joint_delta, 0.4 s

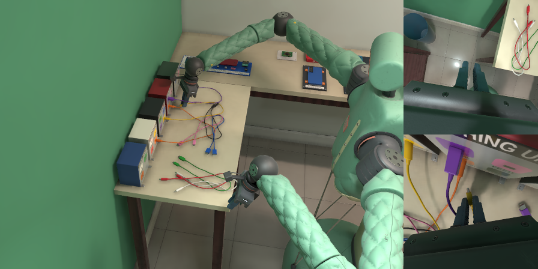R joints 94 54 -102 97 -93 65 -165, 858 -321 37, 22 13 -97, 49 -87 0, 10. L joints 113 84 -102 141 -102 81 -123, 556 377 199, 43 -1 -91, -2 -100 0, 12. Torso joints 564. Base. Camera 519 1299 1366, 11 -72 -68, -99 -16 1

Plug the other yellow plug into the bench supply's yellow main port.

R561504507511527556560490 L503499502499504503499500 T496 B500500500
